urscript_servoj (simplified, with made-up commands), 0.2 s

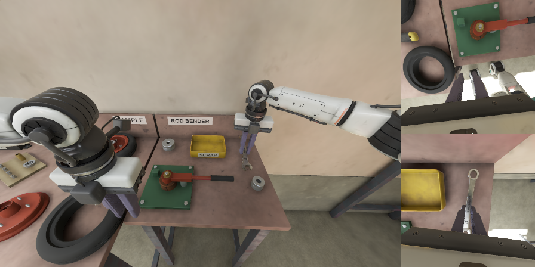R joints 92 42 -90 80 -89 91 -123, 542 -263 48, 0 0 -100, -32 -95 0, 17. L joints 109 42 -95 128 -73 88 -106, 328 139 110, 0 1 -100, -18 -98 0, 27. Torso joints 290. Base. Camera 156 -13 453, 79 -12 -60, -15 -99 0
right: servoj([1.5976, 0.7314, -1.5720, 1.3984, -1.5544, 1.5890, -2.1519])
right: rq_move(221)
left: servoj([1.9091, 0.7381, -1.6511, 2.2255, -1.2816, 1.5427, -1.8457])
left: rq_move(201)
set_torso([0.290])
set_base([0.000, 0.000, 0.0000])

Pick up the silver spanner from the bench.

right: servoj([1.6398, 0.6801, -1.5497, 1.4545, -1.5227, 1.6409, -1.8349])
right: rq_move(255)
set_base([0.000, 0.000, 0.0002])
